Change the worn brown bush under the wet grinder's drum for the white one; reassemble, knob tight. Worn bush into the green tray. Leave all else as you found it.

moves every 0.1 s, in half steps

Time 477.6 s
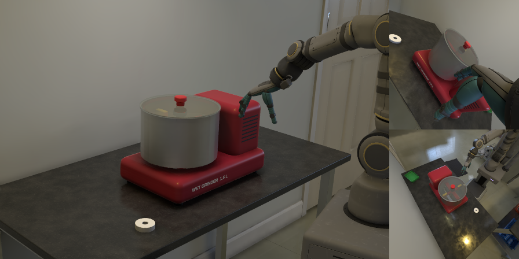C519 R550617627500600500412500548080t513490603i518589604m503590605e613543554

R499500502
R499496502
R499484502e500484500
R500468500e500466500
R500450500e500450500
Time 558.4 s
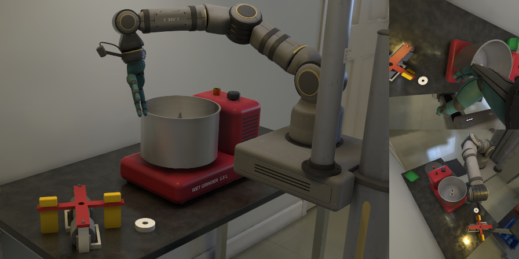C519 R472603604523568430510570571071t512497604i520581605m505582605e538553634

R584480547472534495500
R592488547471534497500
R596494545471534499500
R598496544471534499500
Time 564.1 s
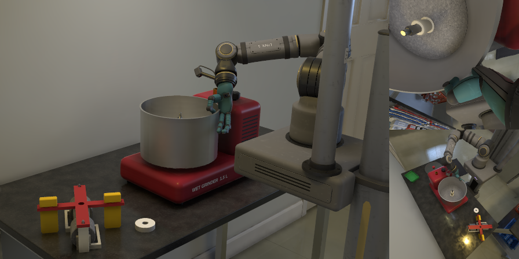C519 R521617627468521408538592508035t530537567i518583606m504587605e605570657

R497540500504500505500
R501526498508500513500
R502514497510498521500
R504508498510498524500
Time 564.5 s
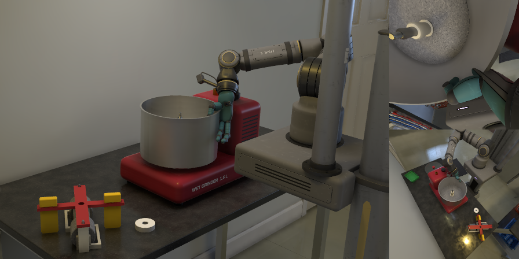C519 R521624627466523409532594511037t530537567i518583606m504590605e607572657

R504506498511498527500t501500500
R504504498511500527500
R504504498511502527500
R504504498509504528500i500500499
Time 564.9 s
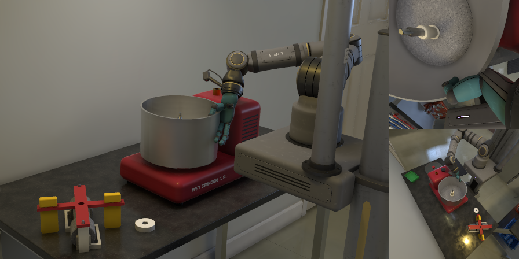C519 R521625626463524410517597519037t531536568i517583606m504590605e614573654

R504504498509506528500t499500500i501501499
R504504498509506528500i501502498
R504504498511506527500t497500500
R504504498511506527500t495501500i504504499
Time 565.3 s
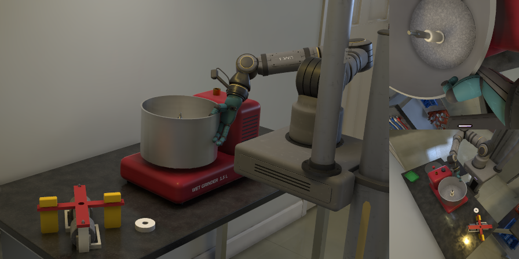C519 R521625626456524413503597525036t532536568i515581605m504590605e621576650

R504504498512506528500t493501500i507505500
R505504496513506531500i510502501
R505502496516506533500
R505502496516506536500
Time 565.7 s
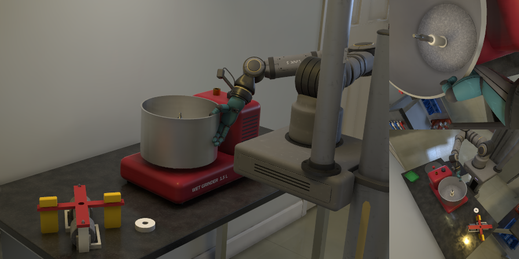C519 R521626626451523416494595530037t534536569i511581605m504590605e626577647

R505496496515506537500t494501499i510503500
R507486497511506537500t493501499i510505500
R503476500506504533500i510506500
R502466501i511506500
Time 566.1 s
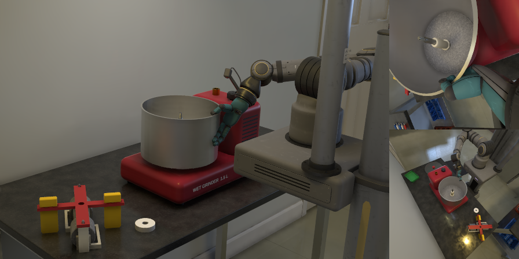C519 R522625626445520419485593533039t537537570i509585604m503594604e631580642

R502464501506500523500i511502501m500496501
Ri511497502
R499482502
hold
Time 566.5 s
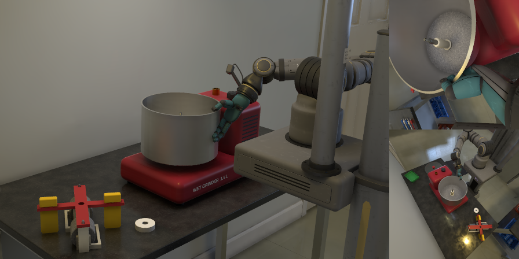C519 R522621626445516418483594530038t536539571i509586604m503595604e632581641

hold
hold
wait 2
R499476502512500518500
R500456500513500519500
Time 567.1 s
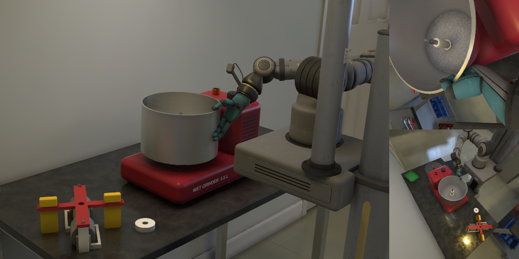C519 R522620626444516419482594530038t536539571i509585604m503594604e632581641

R500434500
R500420500513498519500
R500414500
R502400504
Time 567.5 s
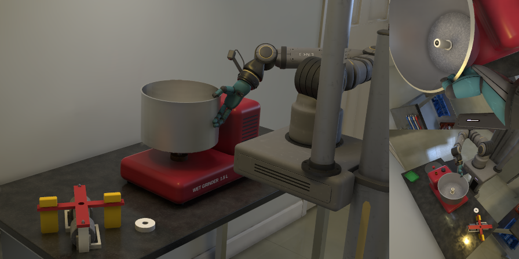C519 R522609626444516419481593531034t536541571i509583604m503593605e633578640

R500398503512500518500
R500400503
R499406502
R496408502
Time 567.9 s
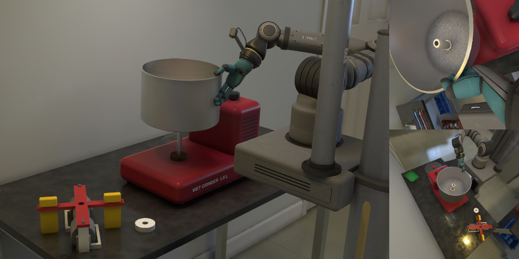C519 R522593626444516419481593532034t536541571i509583604m503592605e632574640

R480416498510502517500
R460428491510508514500
R428458484508514513500
R406488478506518512500e448446529
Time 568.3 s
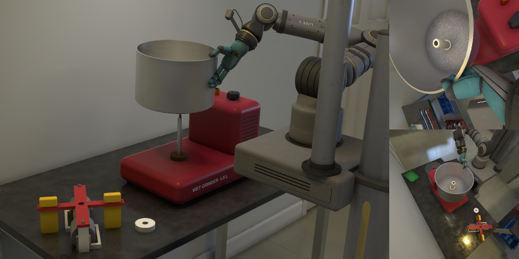C519 R516582625441517421482593533034t535540572i509583604m503592605e627567644

R392508473506520512500e433436529
R387520473508522510500e422426524
R387518473510522510500e411420516
R387518473510522510500e402414505
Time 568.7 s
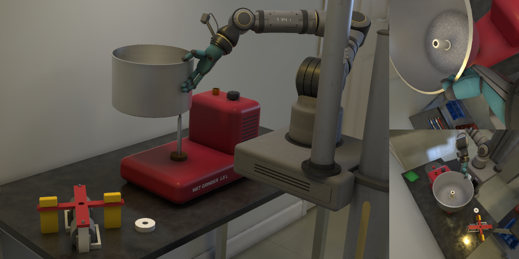C519 R496585620432516428488594533035t535540572i509583604m503592605e612555650

R391520475510522510500e396410488
R392526476510524510500e389410474
R396538478512524511500e384414460
R397546480512522511500e376418448
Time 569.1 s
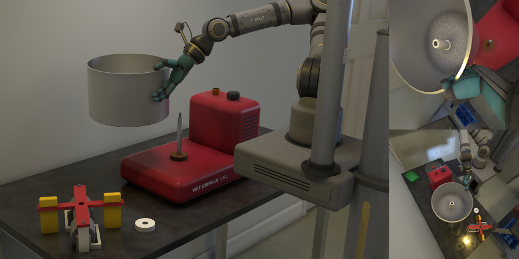C519 R479590616425517436493594532035t535540572i509583604m503592605e591543649

R401552482512522511500e372424432
R405554483513522509500e366430416
R407554484513522509500e364440401
R407552484514520508500e366448385
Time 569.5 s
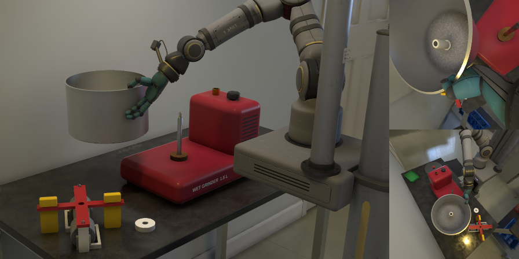C519 R459604610418516446498595531035t535540572i509583604m503592605e569537643

R405550485514520508500
R406550488515520506500
R406550488515520506500
R410556489517518504500
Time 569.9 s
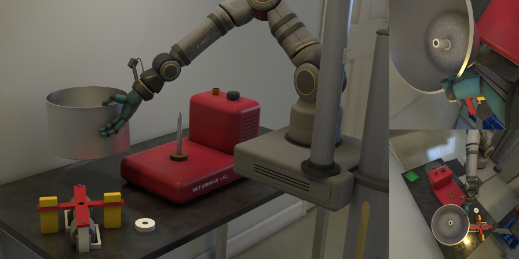C519 R444613607413516454502596529035t535540572i509583604m503593605e548537629

R419566490517516504500
R429570480515512506500
R447568475
R464564475514504505500
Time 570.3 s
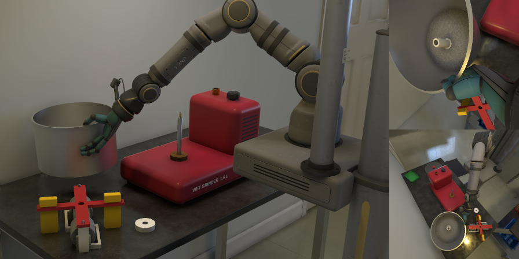C519 R430629606408516463505595529035t534540572i509584604m503593605e533546617

R481556489
R489546505
R493522510
hold
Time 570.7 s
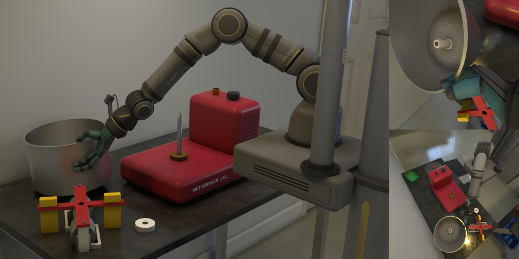C519 R427638603408516464506596528034t535540572i509582605m503592605e527552613

hold
hold
R501494508
hold
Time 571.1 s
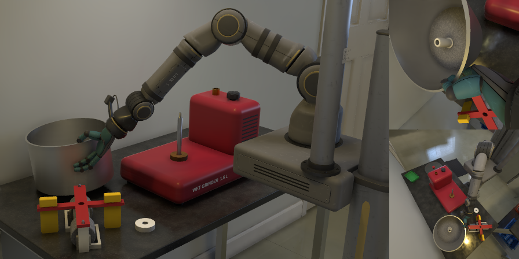C519 R426638603408516465505596529035t535540572i509583604m503592605e527552613

R503496507521500505500
R503496507524500504500
hold
hold
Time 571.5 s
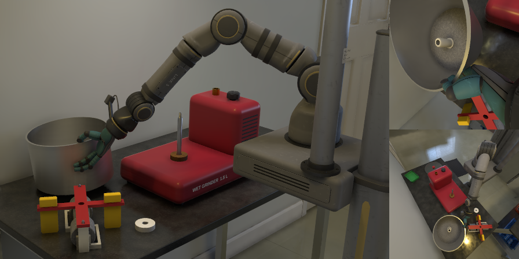C519 R426638604408516465504595532035t535540572i509583604m503592605e527552609

hold
R502498504518500503500
R502496504519500504500
R505504506516500509500
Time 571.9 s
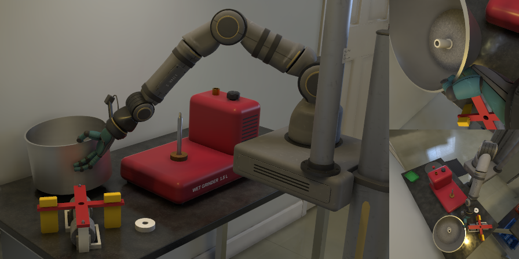C519 R426638604408516465504594533035t535540572i509583604m503592605e526552608

R507518507508498520500
R509530511506498523500
R506530509e484532491
R502520504509498504500e491524516
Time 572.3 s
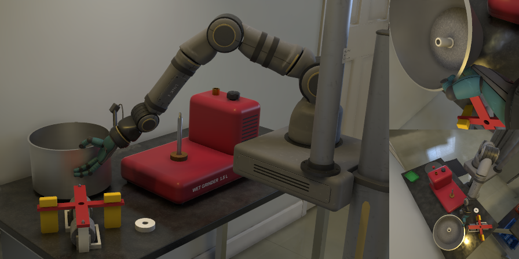C519 R427642604407507464496596529035t535540572i509584604m503593605e524555605

R503512502507496493500e500516542
R505510496506492485500e503518548
R506512492504490481500e509530567
R504514491504490481500
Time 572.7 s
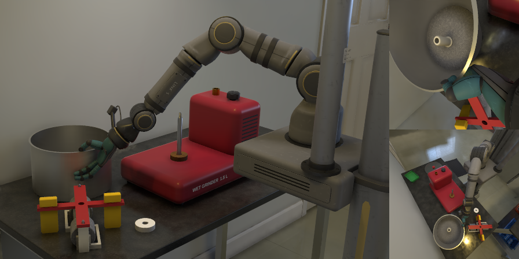C519 R427645604408511462500597526035t534539571i509582605m503592605e526560619

R501510491501490481500e515542559
R499506494501488481500i510503500e540602601
R498506499497490481500i511505499e544624604
R491500516495496479500i511507498e538626585
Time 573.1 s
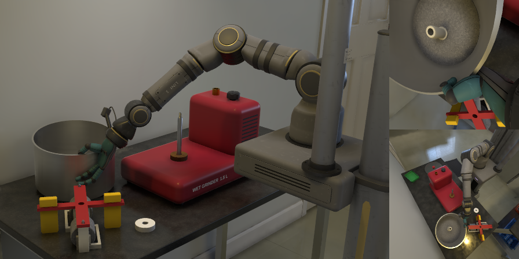C519 R429648599415521452513597521039t532534570i518583606m503590605e530571632

R482486536490502486500i510506497e527596548
R492490514485496487500t494502499i510504498e508556513
R499494502484492489500i511500500
R499496502484490489500e496530492
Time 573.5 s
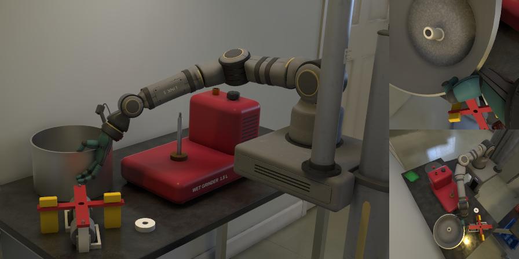C519 R427646604417524450522597509038t530537568i520587604m503590605e534585639

R496496502482492487500
R495496504483494486500
R494496505481496485500
R495492507481496485500i490491502
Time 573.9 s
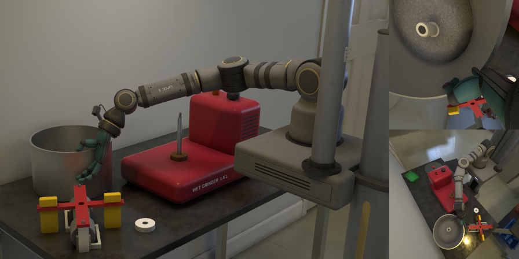C519 R426646604420524446530595497039t529536569i525587604m503590605e533590636

R497480505485496490500i489487503
R499462502i489487503
R502438497500496500500i496497501
R506418492506496502500i502505499
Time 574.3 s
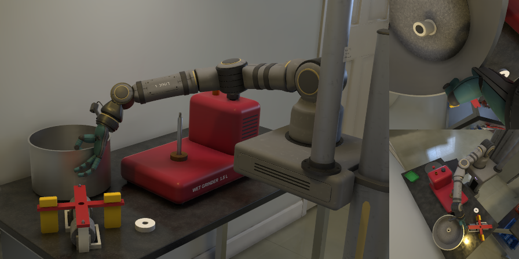C519 R426641605420522444534594489033t528537569i514575607m503590605e533589635

R507406493509496501500i504507498
R507412490497496498500e505448511
R506424492496498499500i502503499
R506440492
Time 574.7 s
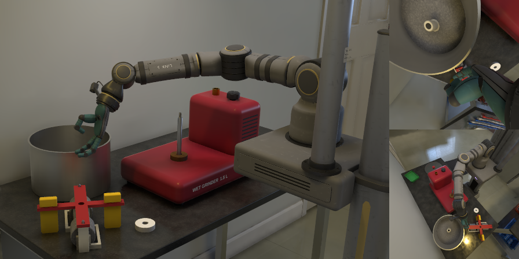C519 R426627604421523443534594491036t526537568i517582605m503590605e534580638

R503462495502498501500
hold
R502494501
hold
